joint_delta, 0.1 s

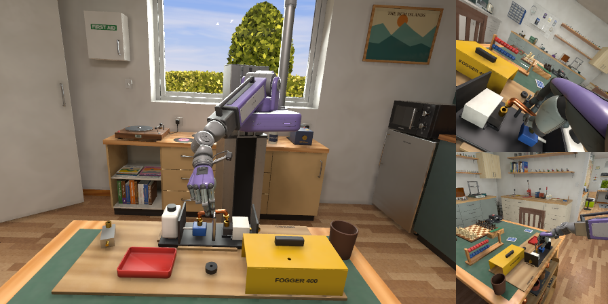R joints 45 68 57 55 -35 -62, 566 -361 397, 30 7 -95, 91 -31 26, 8, tips 15 36 122, 23 60 122, 6 58 123, -8 28 67, -17 30 58. Torso joints 706. Base. Camera 1175 -511 758, -92 29 -28, 29 96 5

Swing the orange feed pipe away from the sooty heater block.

R500500500498501501492t500509497i500499500m500493497r500501496l500501498 B500500500
